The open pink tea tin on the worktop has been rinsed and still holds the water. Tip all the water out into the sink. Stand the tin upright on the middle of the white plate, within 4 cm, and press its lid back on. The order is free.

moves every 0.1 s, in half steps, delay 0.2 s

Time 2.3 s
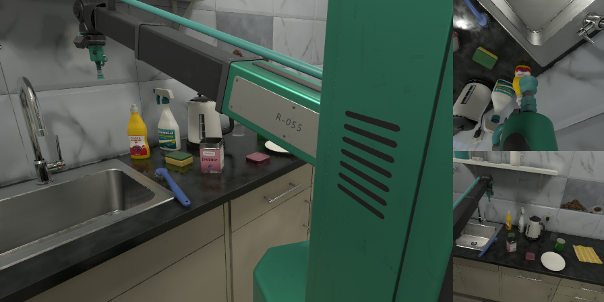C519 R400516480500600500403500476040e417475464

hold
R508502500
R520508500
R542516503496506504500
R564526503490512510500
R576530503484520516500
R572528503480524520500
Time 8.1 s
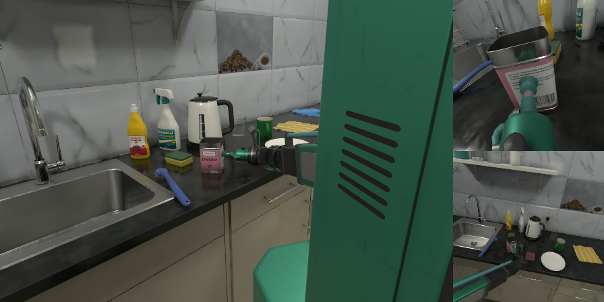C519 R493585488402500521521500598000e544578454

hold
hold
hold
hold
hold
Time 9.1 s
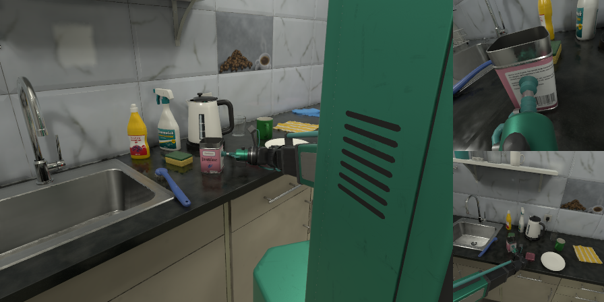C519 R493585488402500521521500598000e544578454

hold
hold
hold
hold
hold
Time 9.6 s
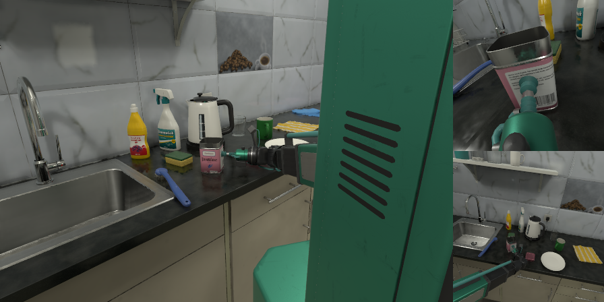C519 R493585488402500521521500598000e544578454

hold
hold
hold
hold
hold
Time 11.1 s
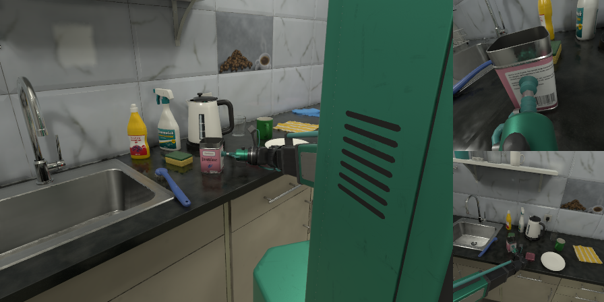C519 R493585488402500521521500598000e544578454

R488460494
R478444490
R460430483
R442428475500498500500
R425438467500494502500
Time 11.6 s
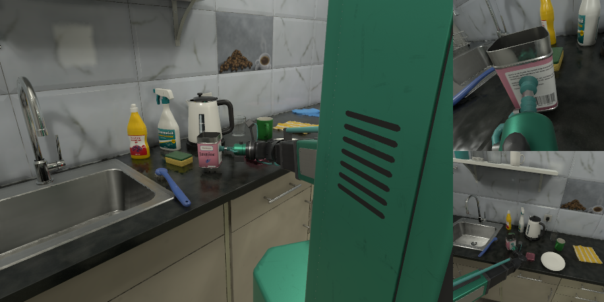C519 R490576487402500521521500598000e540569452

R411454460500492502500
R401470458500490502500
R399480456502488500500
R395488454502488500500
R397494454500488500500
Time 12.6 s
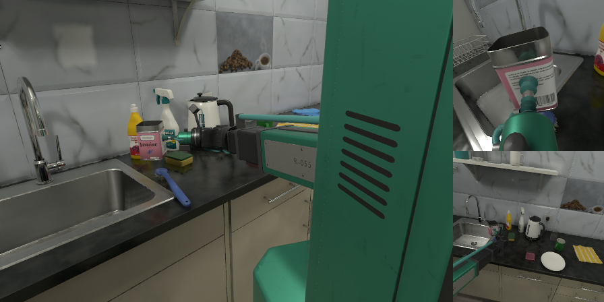C519 R441564467400500505505500600000e499560442

R401522456500488500500
R399526456504488500500
R399526458512488500500
R401524458522490502500
R407522460530492505500
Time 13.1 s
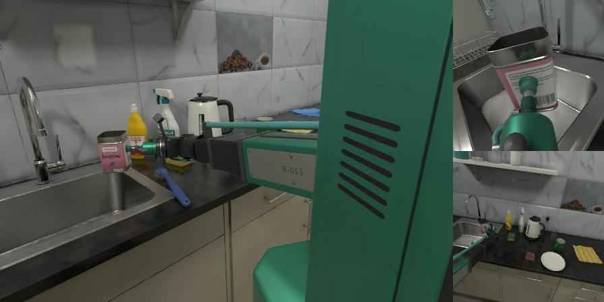C519 R415569456400500494494498600000e476565439

R421516465536494505500
R434510471538498505500
R450504477540500505500
R460502481538500505500
R466500487538498505500
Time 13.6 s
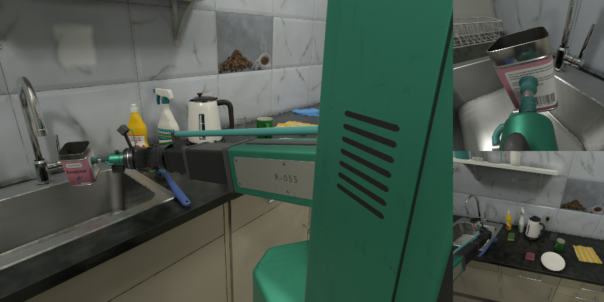C519 R394574447401500489490470595000e458569434

R472500490540498505500
R484500494540500505500
R494500496538500505500
R500500498540500507500
R500500500542500507500
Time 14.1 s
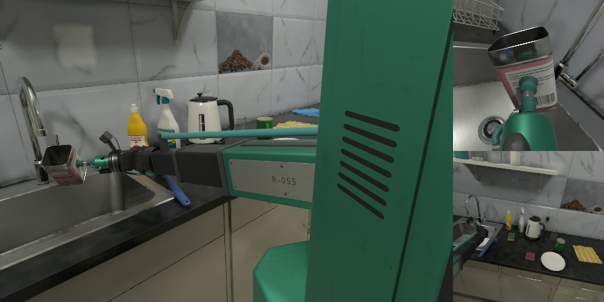C519 R387574444401500489491439578000e453569433

R500498500546500507500
R500498500550500505500
R500498500552500507500
R500500500552500507500
R500500500552500507500
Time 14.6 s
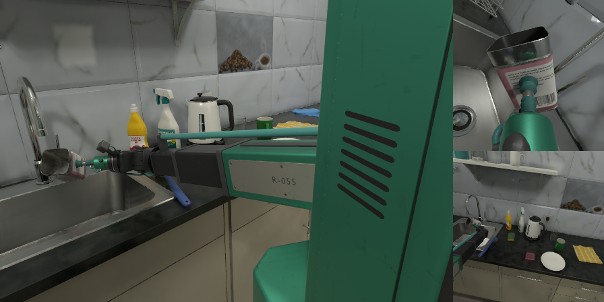C519 R387574444401500489494412548000e453569433

R502500500552500507500
R502498500552500507500
R500498500552500507500
R500498500552500507500
R500500500552500507500
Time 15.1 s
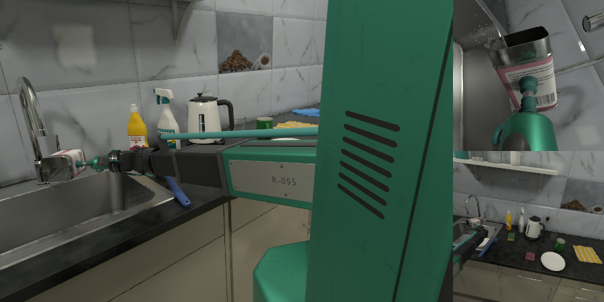C519 R387574444401500489500400504000e453569433

R500500500552500507500
R500500500550500505500
R500500500544500505500
R500498500540500505500
R500498500534500505500
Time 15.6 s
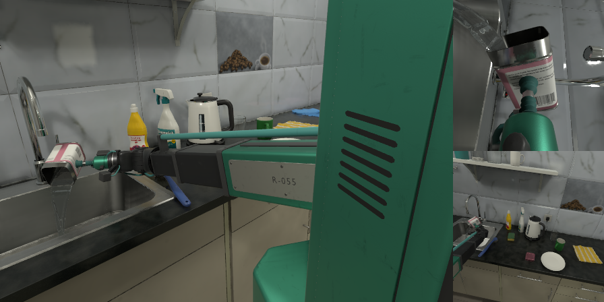C519 R387574444401500489504408461000e453569433

R500500500526500504500
R500500500518500502500
R500500500510500502500
hold
R500500500502500500500
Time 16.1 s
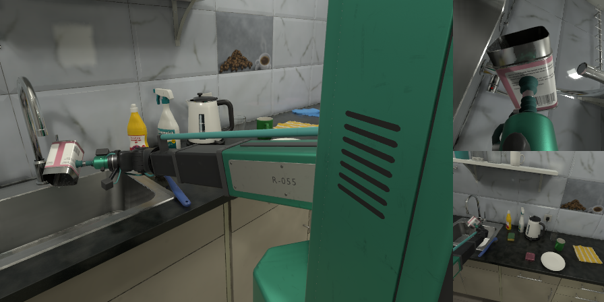C519 R387574444401500489507421440000e453569433

hold
hold
hold
R500498500492500500500
R500498500484500498500
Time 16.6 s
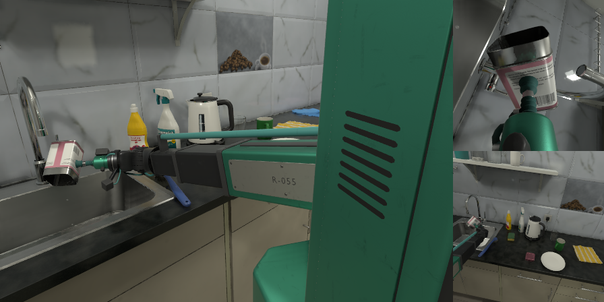C519 R387574444401500489507421439000e453569433

R500500500472500498500
R500500500458500495500
R500500500440500493500
R500498500426500491500
R500500500414500491500
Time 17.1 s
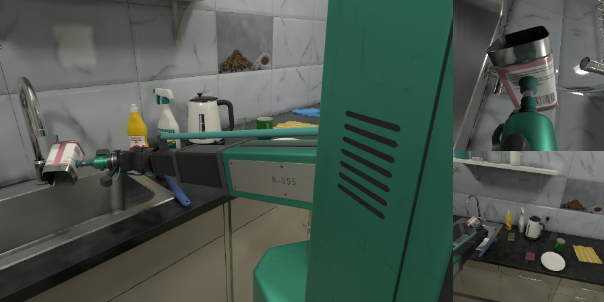C519 R387574444401500489505409459000e453569433

R500500500412500491500
R500500500416500491500
R502498500426500491500
R502500500440500493500
R500500500450500495500
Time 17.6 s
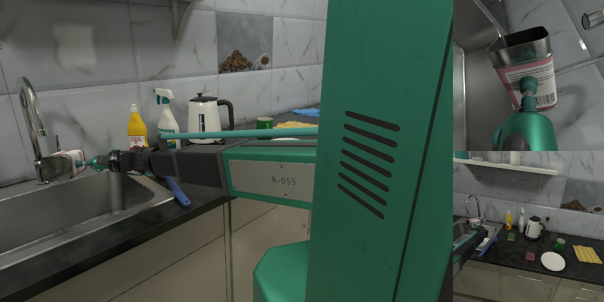C519 R387574444401500489497405530000e453569433

R502500502458500495500
R506498504458500495500
R516498508460500495500
R524498512460500495500
R534498517460500495500
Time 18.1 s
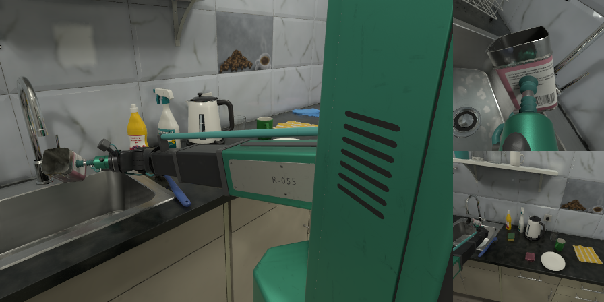C519 R388574444401500489493426567000e454569433

R538498519460500495500
R544496521460500495500
R550494525460500495500
R558492529460500495500
R565492535460502495500
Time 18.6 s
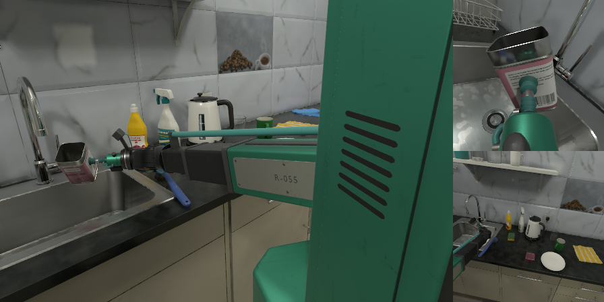C519 R397574449401500489490454588000e463568437

R577490539462502495500
R587486545462504497500
R595484550468508497500
R599482552474510498500
R603482552482512500500
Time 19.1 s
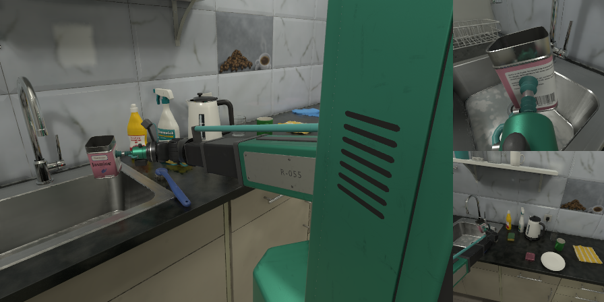C519 R417571459400500491491487599000e482566444

R603482552486514500500
R601482552492514500500
R603482554498516500500
R603484554500516500500
R601486552500516500500
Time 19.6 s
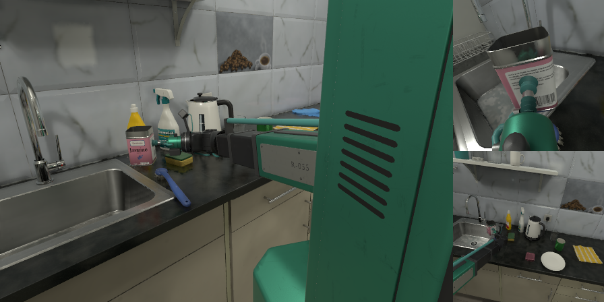C519 R443566472400500502502501600000e505562450

R603488554500516500500
R603490554500516502500
R603492554500516502500
R601494552500516500500
R605496554500516500500
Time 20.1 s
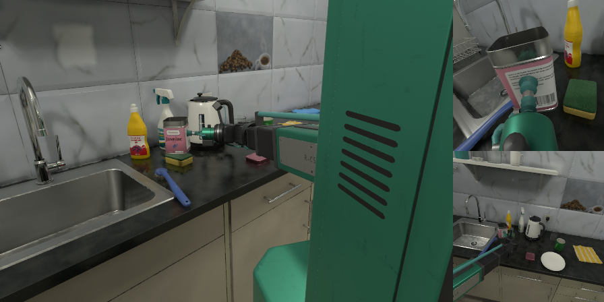C519 R470563485401500516516501599000e527559455

R603498554500516500500
R603500554500516500500
R601502554500514500500
R603502554500516500500
R603504554500516500500
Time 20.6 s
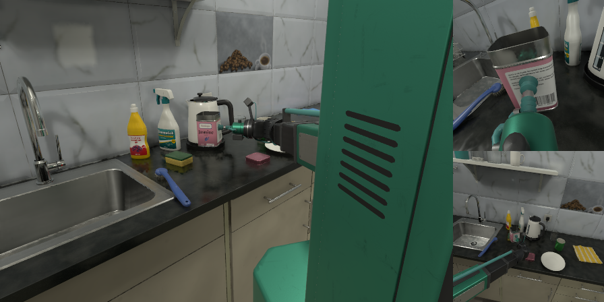C519 R497563499404500530530500596000e548559461

R605506554500516500500
R601508554500516500500
R601508554500516500500
R603508552500516500500
R605508554500516500500
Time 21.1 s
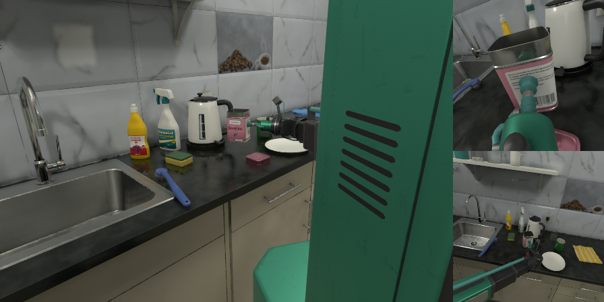C519 R523564512409500542542501591000e568561468

R601508552500514500500
R601508554500512500500
R601510552500512500500
R601522552500510500500
R595536550502508502500
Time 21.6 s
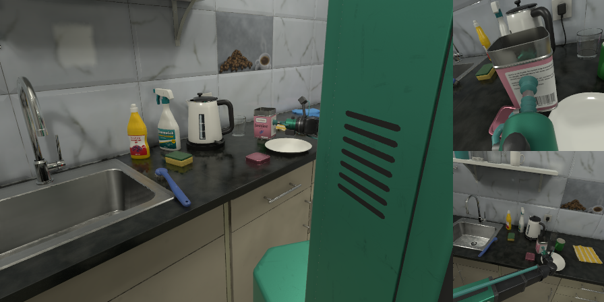C519 R550566526415500553553500585000e589563477

R575552539
R557558531500502500500
R534552517
R518542510
R508522504
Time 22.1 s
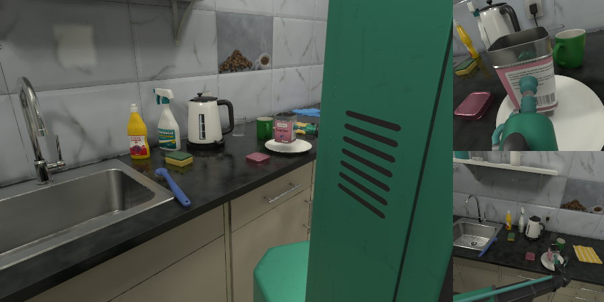C519 R570578536418500557557501582000e604574485

hold
R500500500
hold
hold
R500502500
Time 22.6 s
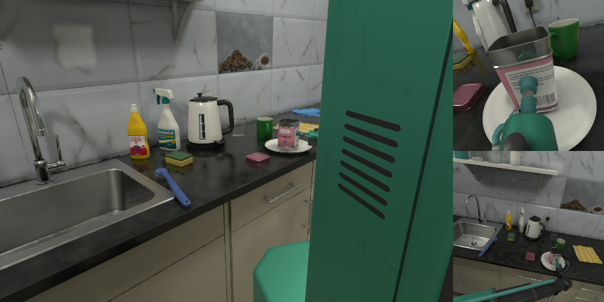C519 R571582537418500557557500582000e605576486

R500506500
R500508500
R500506500
R500506500
R500506500
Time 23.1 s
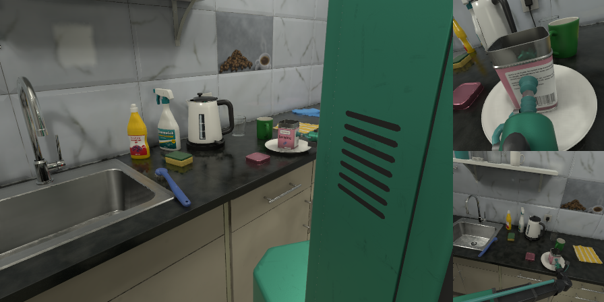C519 R571583537418500557557501582000e605578486

R500508500
R500500500
hold
hold
hold
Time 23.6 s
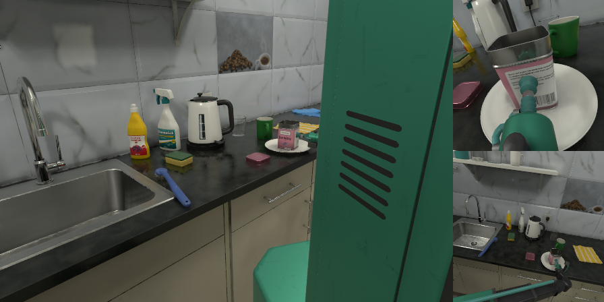C519 R572584537418500557557500582000e605578486

hold
hold
R498500500500500500530
hold
hold
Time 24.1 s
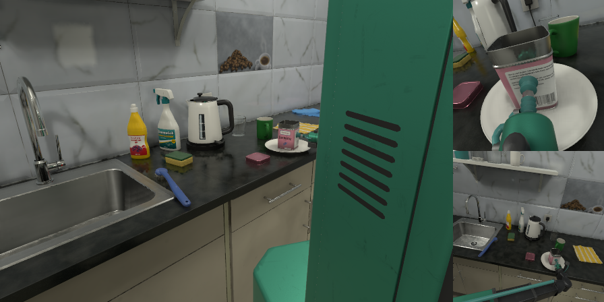C519 R572584537418500557557500582000e605578486

hold
hold
hold
R506498498
R512498492
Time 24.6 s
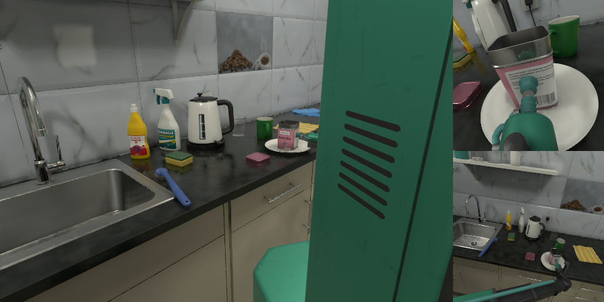C519 R571584537418500557557500582040e605578486

R522496480498498496500
R533494469496498490500
R527492460494496482500
R511492456490492474500
R491492460489490468500
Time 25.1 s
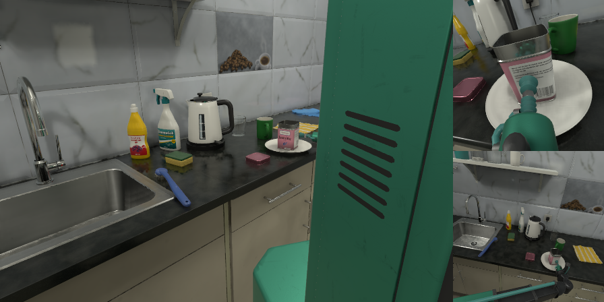C519 R576583532417505556556499583040e610574481

R475492466489490466500
R464496471489490464500
R462496475487490464500
R460496479487490464500
R458494481487490464500
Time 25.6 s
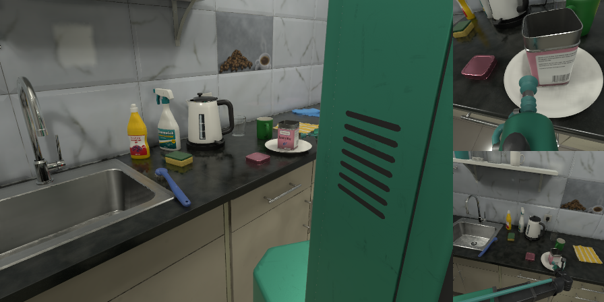C519 R572581523419534547548493587040e604560476

R458496483489490466500
R458496485489490466500
R456498485489490466500
R456496487487490466500
R456496487487490464500
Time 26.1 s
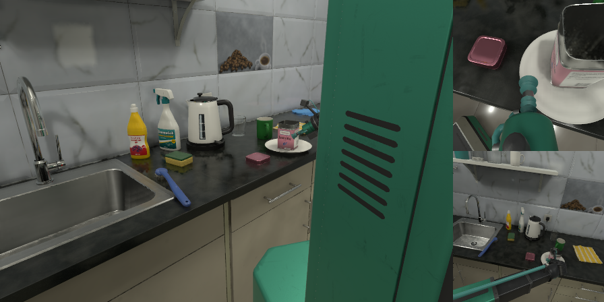C519 R561580519430562535537489592040e589547477

R456496489489490464500
R456498487489490466500
R456496489487490466500
R456496489487490464500
R456498489489490464500
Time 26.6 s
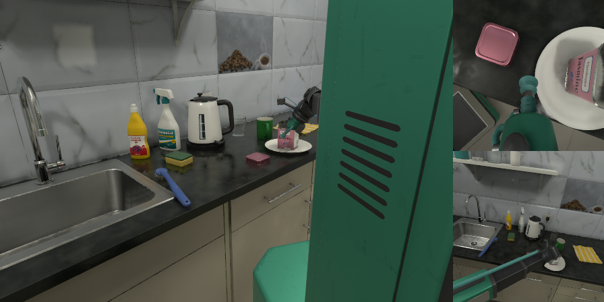C519 R550579515451584522526490596040e570538480

R456500487489490466500
R456502487489492466500
R456508489489492466500
R458512489489490466500
R460520489489490470500
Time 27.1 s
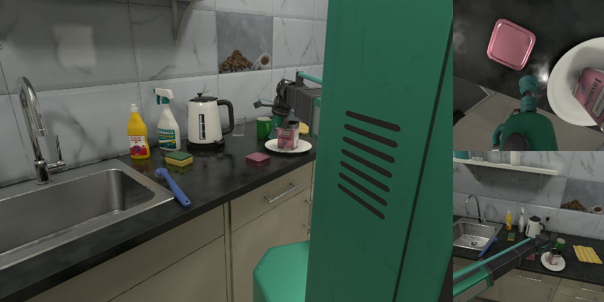C519 R539579513479597509515494599040e549533484

R458528489490492474500
R464532491492496484500
R476526494
R490516496500500498500
R496508498
